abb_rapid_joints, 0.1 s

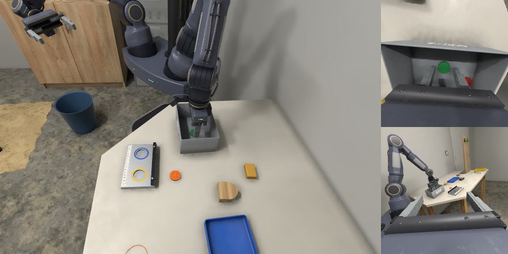R joints 12 30 -1 100 62 87 56, 451 -100 1015, -4 100 -7, 99 3 -14, 110. L joints 26 13 -19 122 -19 34 111, 278 426 791, -1 0 -100, -65 -76 0, 46. Torso joints 426. Camera 692 718 1341, -54 -41 -73, -66 74 7
T_ROB_R: MoveAbsJ [12.4,30.2,-1.4,99.6,62.1,86.6,56.4], vmax, fine, tool0;
T_ROB_R: g_MoveTo 110.0;
T_ROB_L: MoveAbsJ [25.6,12.6,-18.8,122.1,-19.2,33.6,111.0], vmax, fine, tool0;
T_ROB_L: g_MoveTo 46.1;
Set_torso [425.7];

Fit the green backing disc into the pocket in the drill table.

T_ROB_L: MoveAbsJ [26.1,14.3,-18.9,122.1,-18.9,31.8,110.7], vmax, fine, tool0;
